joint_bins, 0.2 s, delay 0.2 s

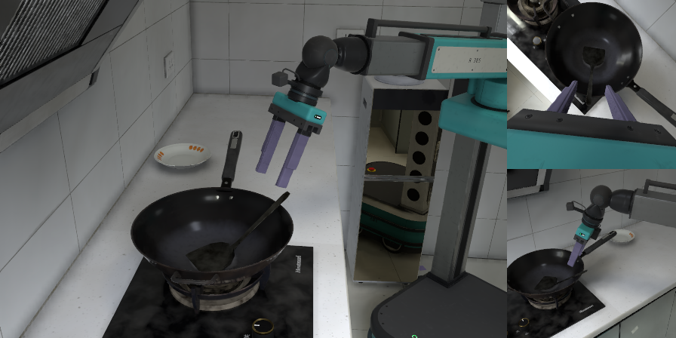R joints 7 97 144 -1 -73 0, 811 -101 232, 40 -6 -91, -13 -99 1, 69. Torso joints 679. Camera 1480 657 719, -57 -70 -43, -78 63 1

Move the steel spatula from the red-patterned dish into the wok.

128 131 121 127 132 128 159 128
